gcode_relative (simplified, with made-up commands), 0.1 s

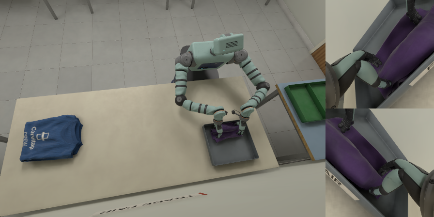R 670 -51 20, -1 0 -100, 100 8 -1, 48, tips 12 10 105, 18 69 105, 3 72 105. L 671 117 20, -2 0 -100, -100 8 2, 51, tips 13 -6 104, 18 -69 105, 3 -71 105. Base. Camera 923 -579 1202, -39 12 -92, 15 99 6

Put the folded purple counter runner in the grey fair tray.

T1 G91 G1 X1.4 Y0.0 Z0.1 A0.0 B0.0 C0.0 S53.8
T1 M100 (thumb) 0.0 -1.1 0.0
T1 M100 (index) 0.0 1.1 0.0
T1 M100 (middle) 0.2 1.0 -0.2
T2 G91 G1 X1.1 Y0.0 Z-0.4 A0.0 B0.0 C0.3 S59.1
T2 M100 (index) 0.0 -1.3 -0.1
T2 M100 (middle) 0.5 -1.2 -0.2
